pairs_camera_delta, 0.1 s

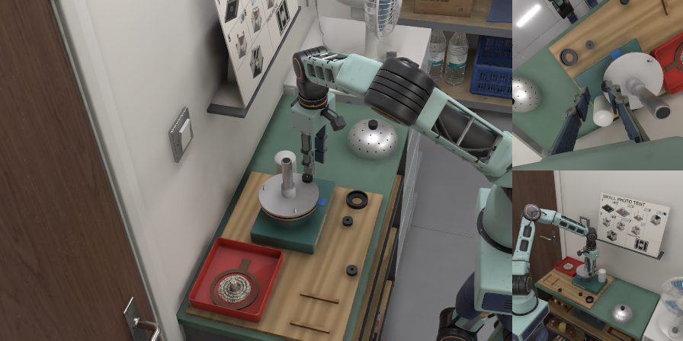R 139 -24 1659, 8 71 70, -59 60 -55, 36. Base. Camera 2188, -8 -71 -70

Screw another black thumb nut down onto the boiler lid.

position x=+32 y=-8 z=+11 rotation rx=-2.1 ry=-18.6 rz=-18.3
